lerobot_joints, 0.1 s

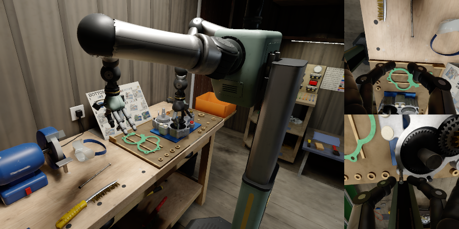R joints 109 -2 -132 117 -45 1 -69, 368 -7 136, 0 -1 -100, 0 -100 1, 18, tips 0 -19 145, 23 102 129, 0 17 146, -23 102 129. L joints 114 64 -123 115 -76 5 -42, 451 367 231, 0 0 -100, 100 -1 0, 21, tips 0 20 145, 23 -101 131, 0 -18 146, -23 -102 129. Torso joints 919. Base. Camera -198 833 632, 54 -74 -40, -80 -60 4
{"right_j1.pos": 109.4, "right_j2.pos": -2.1, "right_j3.pos": -131.8, "right_j4.pos": 116.6, "right_j5.pos": -44.8, "right_j6.pos": 0.7, "right_j7.pos": -68.5, "right_grip.pos": 15, "right_thumb_x.pos": 0.0, "right_thumb_y.pos": -18.9, "right_thumb_z.pos": 144.7, "right_index_x.pos": 23.0, "right_index_y.pos": 102.4, "right_index_z.pos": 129.4, "right_middle_x.pos": 0.0, "right_middle_y.pos": 17.1, "right_middle_z.pos": 146.4, "right_ring_x.pos": -23.0, "right_ring_y.pos": 102.4, "right_ring_z.pos": 129.4, "left_j1.pos": 114.4, "left_j2.pos": 64.5, "left_j3.pos": -123.3, "left_j4.pos": 115.1, "left_j5.pos": -75.8, "left_j6.pos": 4.6, "left_j7.pos": -42.2, "left_grip.pos": 16, "left_thumb_x.pos": 0.0, "left_thumb_y.pos": 19.8, "left_thumb_z.pos": 144.7, "left_index_x.pos": 23.0, "left_index_y.pos": -100.9, "left_index_z.pos": 130.7, "left_middle_x.pos": 0.0, "left_middle_y.pos": -18.4, "left_middle_z.pos": 146.4, "left_ring_x.pos": -23.0, "left_ring_y.pos": -102.4, "left_ring_z.pos": 129.4, "t1.pos": 919.0, "forward.pos": 0.0, "left.pos": 0.0, "turn_left.pos": 0.0}

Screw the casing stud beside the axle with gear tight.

{"right_j1.pos": 109.4, "right_j2.pos": -2.2, "right_j3.pos": -132.4, "right_j4.pos": 116.6, "right_j5.pos": -43.8, "right_j6.pos": 0.5, "right_j7.pos": -94.6, "right_grip.pos": 15, "right_thumb_x.pos": 0.0, "right_thumb_y.pos": -18.2, "right_thumb_z.pos": 144.8, "right_index_x.pos": 23.0, "right_index_y.pos": 101.6, "right_index_z.pos": 129.9, "right_middle_x.pos": 0.0, "right_middle_y.pos": 16.6, "right_middle_z.pos": 146.5, "right_ring_x.pos": -23.0, "right_ring_y.pos": 101.6, "right_ring_z.pos": 130.1, "left_j1.pos": 114.2, "left_j2.pos": 64.4, "left_j3.pos": -123.4, "left_j4.pos": 115.1, "left_j5.pos": -75.6, "left_j6.pos": 4.5, "left_j7.pos": -42.2, "left_grip.pos": 17, "left_thumb_x.pos": 0.0, "left_thumb_y.pos": 20.0, "left_thumb_z.pos": 144.7, "left_index_x.pos": 23.0, "left_index_y.pos": -103.2, "left_index_z.pos": 128.5, "left_middle_x.pos": 0.0, "left_middle_y.pos": -18.4, "left_middle_z.pos": 146.4, "left_ring_x.pos": -23.0, "left_ring_y.pos": -102.4, "left_ring_z.pos": 129.6, "t1.pos": 920.6, "forward.pos": 0.0, "left.pos": 0.0, "turn_left.pos": 0.0}
